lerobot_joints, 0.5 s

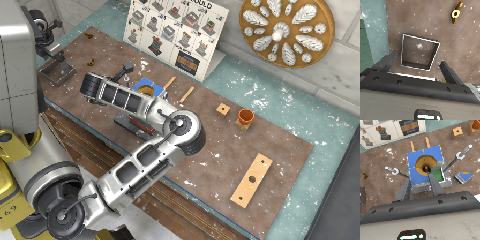R joints 105 6 -94 118 -114 85 99, 377 73 1054, 57 16 -81, 27 -96 0, 44. L joints 118 109 -121 117 -100 90 25, 269 475 928, 0 0 -100, 24 -97 0, 110. Torso joints 435. Base. Camera 96 -516 1893, 34 42 -84, 78 -62 0
{"right_j1.pos": 104.9, "right_j2.pos": 6.2, "right_j3.pos": -94.3, "right_j4.pos": 117.9, "right_j5.pos": -114.3, "right_j6.pos": 85.5, "right_j7.pos": 99.1, "right_grip.pos": 40, "left_j1.pos": 117.8, "left_j2.pos": 109.1, "left_j3.pos": -121.3, "left_j4.pos": 117.2, "left_j5.pos": -99.9, "left_j6.pos": 89.9, "left_j7.pos": 24.8, "left_grip.pos": 100, "t1.pos": 435.0, "forward.pos": 0.0, "left.pos": 0.0, "turn_left.pos": 0.0}

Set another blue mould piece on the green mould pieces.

{"right_j1.pos": 104.1, "right_j2.pos": 5.9, "right_j3.pos": -95.1, "right_j4.pos": 118.1, "right_j5.pos": -115.5, "right_j6.pos": 85.2, "right_j7.pos": 99.7, "right_grip.pos": 29, "left_j1.pos": 117.8, "left_j2.pos": 109.1, "left_j3.pos": -121.3, "left_j4.pos": 117.2, "left_j5.pos": -99.9, "left_j6.pos": 89.9, "left_j7.pos": 24.8, "left_grip.pos": 100, "t1.pos": 435.0, "forward.pos": 0.0, "left.pos": 0.0, "turn_left.pos": 0.0}
